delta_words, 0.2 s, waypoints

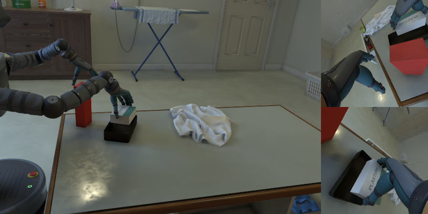R -148 550 1189, 27 96 -5, 16 0 99, 96, tips 15 -22 117, 21 114 120, 4 112 122, -12 112 119, -28 104 102. L -363 487 1372, 0 100 0, -97 0 -24, 96, tips 15 12 123, 21 -106 124, 4 -106 125, -13 -107 122, -28 -104 102. Camera 671, 3 40 92, 100 -7 0

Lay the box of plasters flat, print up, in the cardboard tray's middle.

R left 9 down 5 away 20 ccw 3t499504501i500490503m500497500r500498501l500500500 L right 0
